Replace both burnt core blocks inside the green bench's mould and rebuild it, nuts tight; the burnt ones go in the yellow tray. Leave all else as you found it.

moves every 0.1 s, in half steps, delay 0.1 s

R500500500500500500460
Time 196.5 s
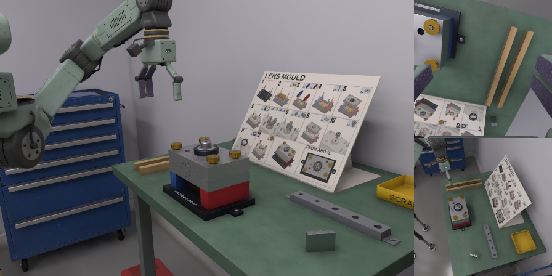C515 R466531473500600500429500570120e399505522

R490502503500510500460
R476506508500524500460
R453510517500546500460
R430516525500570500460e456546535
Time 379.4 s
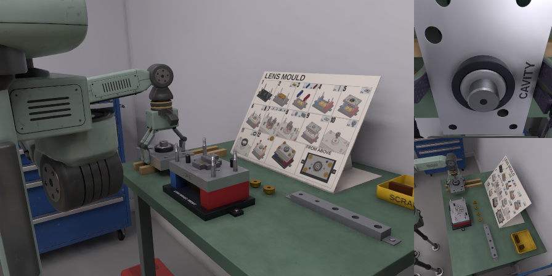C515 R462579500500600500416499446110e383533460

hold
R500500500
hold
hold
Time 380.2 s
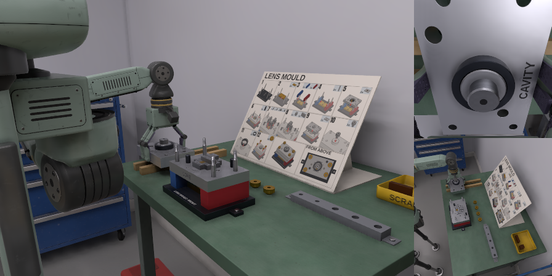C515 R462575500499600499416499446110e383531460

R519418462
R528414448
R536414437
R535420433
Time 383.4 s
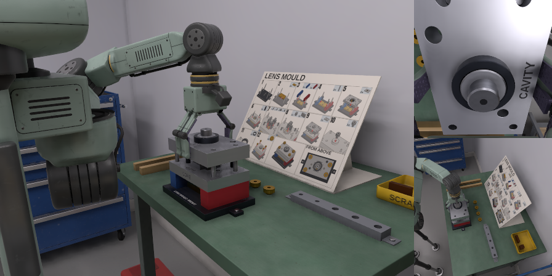C515 R495558440500600499416499446110e414519472

R500504500
R500504500
R500502500
R500502500
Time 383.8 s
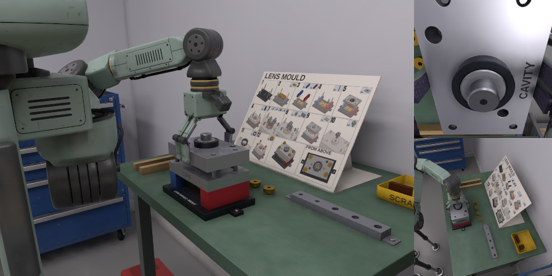C515 R495561440500600499416499446110e413520473

R500502500
R500502500
R500502500
R500502500
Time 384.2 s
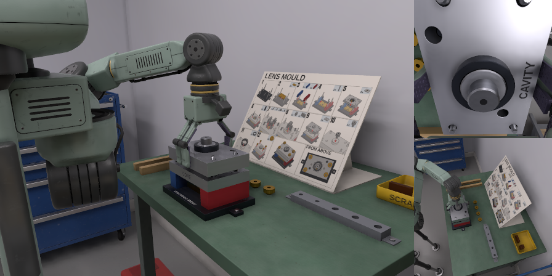C515 R495563440500600500416499446110e413521473

R500502500
R500500500
R500496500
R500494500
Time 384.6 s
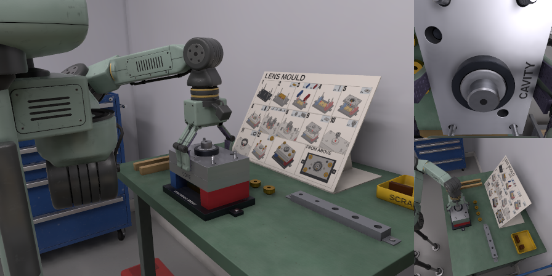C515 R495565440500600499416499446110e413522474

hold
hold
R500490500
hold
hold
hold
R500500500500500500510
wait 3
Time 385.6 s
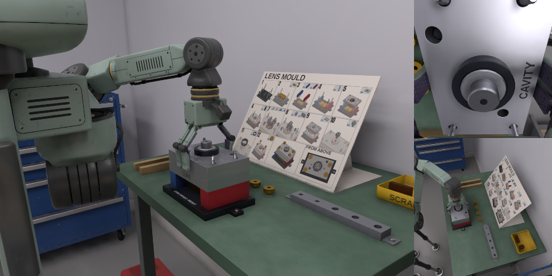C515 R495565440500600499416499446116e413522474

hold
hold
hold
hold
R500480500
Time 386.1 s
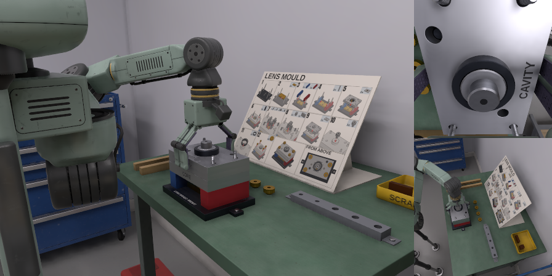C515 R495565440500600499416499446120e413522474

R500454500502500500460
R500426502502500500460
R505412510500500500460
R521426547500500500460
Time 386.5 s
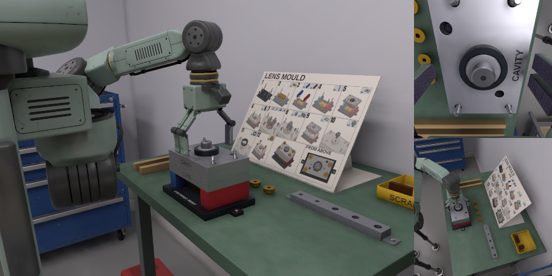C515 R495552441500600500416500446107e414516472

R540452585500500500460
R550480611500500500460
R553504616500500500460e535514515
R546540605500500500463e529526518
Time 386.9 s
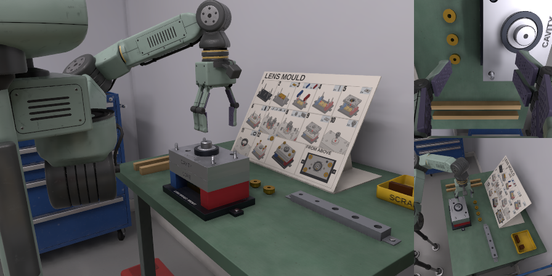C515 R504546461500600499416499446071e421517474

R538572587502500500500
R526600560
R517610535e488524507
R507590518e484508499
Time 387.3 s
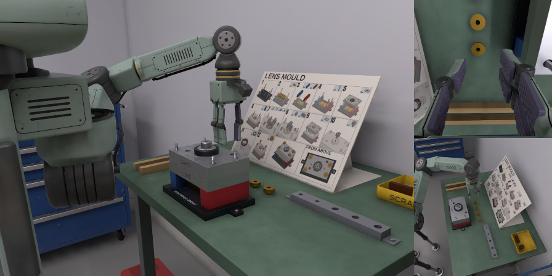C515 R511564474499600499416499446044e423525477

R503558510e488508501
R500530504
R500512502
hold
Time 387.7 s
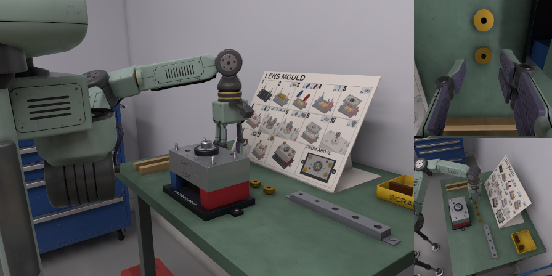C515 R511572475500600500416500446044e422526478

hold
R500514498
R500526498
R500536498
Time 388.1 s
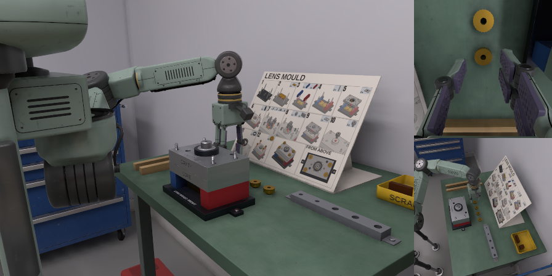C515 R511574475500600500416500446044e422527478

R500536500
R500534498
R500524500
R500514500
